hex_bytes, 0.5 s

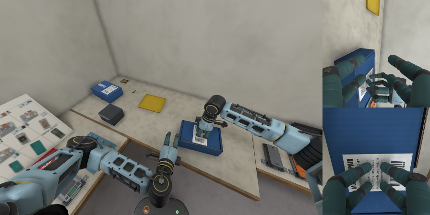R 222 533 318, 0 100 1, -28 1 -96, 13, tips 19 -15 131, 19 14 131, -19 14 131, -19 -15 131. L 53 472 246, 26 34 90, 9 -94 33, 36, tips 19 26 131, 19 -26 132, -19 -26 131, -19 26 131. Base. Head 3 46. Camera 623, 0 72 70, 100 0 0

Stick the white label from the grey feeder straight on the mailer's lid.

8059607A4800800800E3F8008008008008008008008008008008107FA7FF8047FA800800800AE7800800800800800800800800800800800800800800800800800
